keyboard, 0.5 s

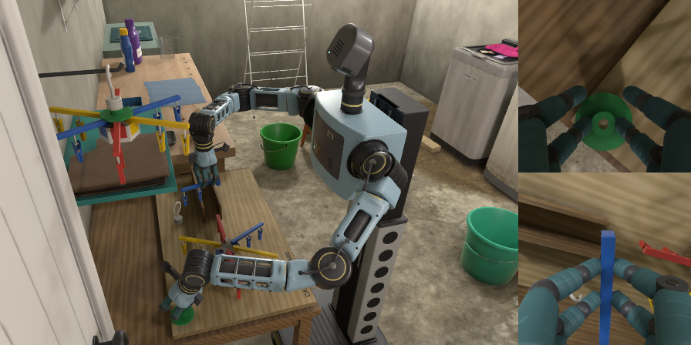R -170 766 1120, 0 100 1, 53 1 -85, 5, tips 19 -8 131, 19 13 131, -19 12 131, -19 -10 131. L -208 892 705, -34 91 23, 57 0 82, 33, tips 19 25 131, 19 -24 131, -19 -20 133, -19 18 133. Base. Camera 1750, 1 54 84, 100 -1 0

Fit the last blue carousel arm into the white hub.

R> d21 s143 q8 x5 thumb -1 -1 0 L> s1
